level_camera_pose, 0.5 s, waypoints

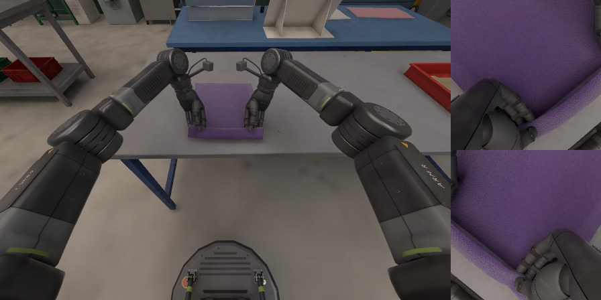R 88 435 407, -15 62 -77, -19 75 64, 1, tips 15 38 124, 21 54 125, 4 54 125, -13 50 122, -28 51 109. L -91 434 406, 16 62 -77, -19 -75 -64, 3, tips 16 -38 123, 21 -57 125, 5 -56 124, -13 -53 121, -28 -55 109. Base. Head 0 46. Camera 463, 0 81 58, 100 0 0
R522609352485562423481575564001t500500500i500500500m500500500r500500500l500500500 L477609351516562423481425436003t500500500i500500500m500500500r500500500l500500500 B500500500 E500500

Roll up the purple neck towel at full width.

R522608353485578439481558579009t500497500i500504501m500506500r500509500l500509500 L478608352516578439481442421000t500499500m499498500r500497500l500496500
